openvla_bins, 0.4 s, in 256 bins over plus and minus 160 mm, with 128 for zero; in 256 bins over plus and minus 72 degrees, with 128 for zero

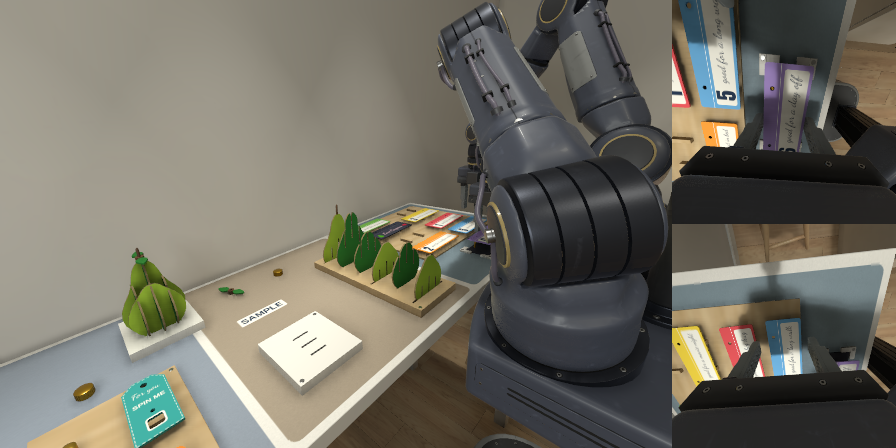R 437 -55 938, 8 94 33, 67 19 -72, 67. L 410 16 797, 8 94 32, 67 19 -72, 58. Base. Camera 343, -8 -94 -32

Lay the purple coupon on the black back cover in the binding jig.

128 128 128 128 128 128 156 128 130 129 128 127 128 111 128 128 128
